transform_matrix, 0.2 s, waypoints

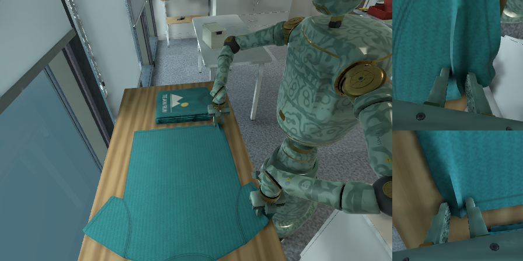R 409 -166 815, 0 1 -100, 100 2 0, 25. L 332 363 814, 0 1 -100, -100 -1 0, 25. Base. Camera 589 743 1617, -5 -74 -68, -99 10 -4
right matrix: -0.016 1.000 0.000 0.409 1.000 0.016 0.008 -0.166 0.008 0.000 -1.000 0.815; gripper: 0.025
left matrix: 0.011 -1.000 0.001 0.332 -1.000 -0.011 0.011 0.363 -0.011 -0.001 -1.000 0.814; gripper: 0.025
base: 0.000 0.000 0.000

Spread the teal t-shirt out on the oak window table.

right matrix: -0.016 1.000 -0.001 0.409 1.000 0.016 0.008 -0.166 0.008 -0.001 -1.000 0.813; gripper: 0.024
left matrix: 0.011 -1.000 -0.007 0.331 -1.000 -0.011 0.008 0.363 -0.008 0.007 -1.000 0.811
